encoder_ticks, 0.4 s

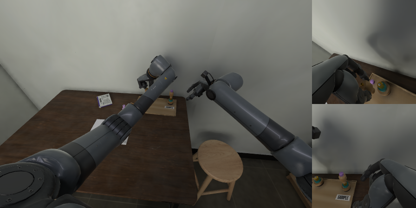R joints 59 31 -49 84 55 -54 69, 699 52 142, -9 62 -78, 100 3 -8, 31, tips 17 13 124, 26 79 125, 6 44 75, -13 40 67. L joints 52 17 -14 60 -9 -104 82, 707 305 105, 0 -1 -100, -29 -96 1, 9, tips 15 -29 123, 25 -63 125, 6 -45 63, -14 -43 56. Torso joints 540. Base. Head 21 41. Camera 129 30 553, 70 26 -66, 35 -94 0
2717,2398,1495,3003,2670,1429,2831,31,17,13,124,26,79,125,6,44,75,-13,40,67,2645,2240,1886,2732,1950,863,2979,9,15,-29,123,25,-63,125,6,-45,63,-14,-43,56,540,0,0,2048,2282,2518

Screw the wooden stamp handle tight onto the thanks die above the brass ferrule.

2717,2398,1495,3003,2671,1429,2830,32,17,13,124,26,79,125,6,43,75,-13,40,66,2654,2240,1884,2713,1950,868,2985,0,23,-59,111,22,-33,110,6,-44,64,-13,-43,56,540,0,0,2048,2284,2517
